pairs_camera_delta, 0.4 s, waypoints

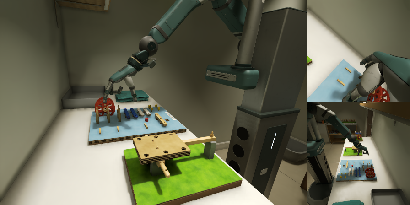R -132 -10 604, -5 96 28, -95 4 -31, 72, tips 15 -12 123, 16 105 123, 6 44 74. Base. Camera 326, 5 -95 -30

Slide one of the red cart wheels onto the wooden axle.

position x=+1 y=+0 z=-1 rotation rx=-0.1 ry=-0.1 rz=+0.0 grip=+1 index index_x=+0 index_y=+0 index_z=+0 middle middle_x=+0 middle_y=+0 middle_z=+0 | base forward=+102 left=-2 turn_left=-2.5
